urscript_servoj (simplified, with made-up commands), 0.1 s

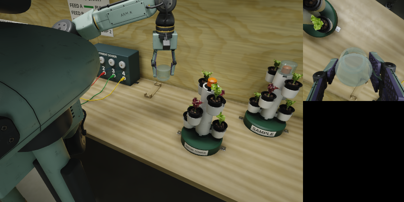R joints -34 117 66 100 -122 -106 -97, 613 -174 283, 0 0 -100, -35 94 0, 55. Torso joints 599. Base. Camera -35 -355 606, 77 28 -57, 33 -94 -1
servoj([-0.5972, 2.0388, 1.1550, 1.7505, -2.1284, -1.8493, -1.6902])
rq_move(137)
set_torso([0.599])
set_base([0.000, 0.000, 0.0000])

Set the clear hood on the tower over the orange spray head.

servoj([-0.4896, 2.0945, 1.1357, 1.6954, -2.1781, -1.8741, -1.7764])
rq_move(147)
